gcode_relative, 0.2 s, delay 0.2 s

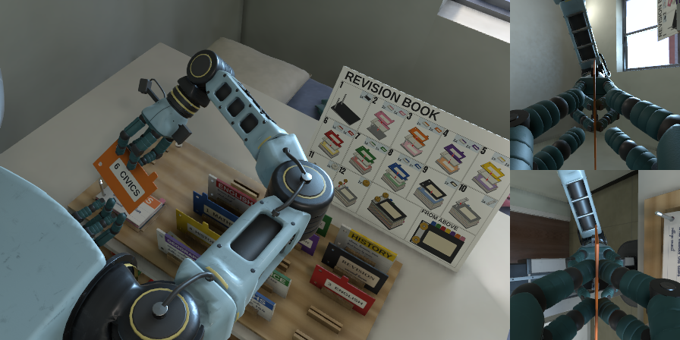R 369 57 209, -67 39 -63, 68 -4 -74, 0, tips 19 -4 130, 19 7 130, -19 7 130, -19 -5 130. L 288 49 135, 66 -41 63, 68 -4 -74, 16, tips 19 16 131, 19 -16 131, -19 -16 131, -19 16 131. Base. Camera -67 -373 897, 60 24 -77, 47 -88 9

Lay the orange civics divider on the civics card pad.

T1 G91 G1 X0.2 Y-0.3 Z0.6 A0.4 B0.0 C0.2 S0.4
T2 G91 G1 X0.0 Y0.0 Z0.0 A0.0 B0.0 C0.0 S16.0
